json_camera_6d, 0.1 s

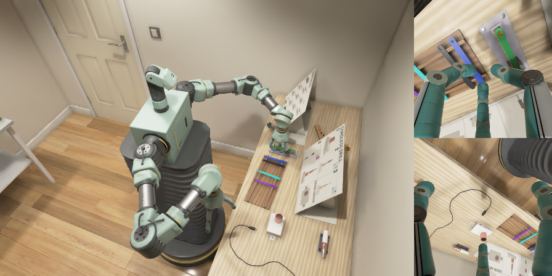R 28 295 1140, 7 68 73, 30 -71 63, 142, tips 0 -82 147, 71 41 147, -71 41 147. L 400 58 1577, 8 68 73, 42 -69 59, 26, tips 0 22 146, 18 -11 146, -18 -10 146. Base. Camera 2101, -8 -68 -73
{"right": {"position": [0.028, 0.295, 1.140], "rotation": [-0.950, -0.173, 0.258, 0.302, -0.713, 0.633], "gripper": 0.142, "thumb": [0.000, -0.082, 0.147], "index": [0.071, 0.041, 0.147], "middle": [-0.071, 0.041, 0.147]}, "left": {"position": [0.400, 0.058, 1.577], "rotation": [-0.904, -0.260, 0.339, 0.420, -0.688, 0.592], "gripper": 0.026, "thumb": [0.000, 0.022, 0.146], "index": [0.018, -0.011, 0.146], "middle": [-0.018, -0.010, 0.146]}, "base": [0.000, 0.000, 0.000]}

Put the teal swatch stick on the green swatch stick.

{"right": {"position": [0.029, 0.296, 1.140], "rotation": [-0.950, -0.173, 0.259, 0.302, -0.713, 0.633], "gripper": 0.142, "thumb": [0.000, -0.082, 0.147], "index": [0.071, 0.041, 0.147], "middle": [-0.071, 0.041, 0.147]}, "left": {"position": [0.365, 0.102, 1.545], "rotation": [-0.889, -0.285, 0.358, 0.451, -0.678, 0.580], "gripper": 0.027, "thumb": [0.000, 0.022, 0.146], "index": [0.018, -0.011, 0.146], "middle": [-0.018, -0.010, 0.146]}, "base": [0.000, 0.000, 0.000]}
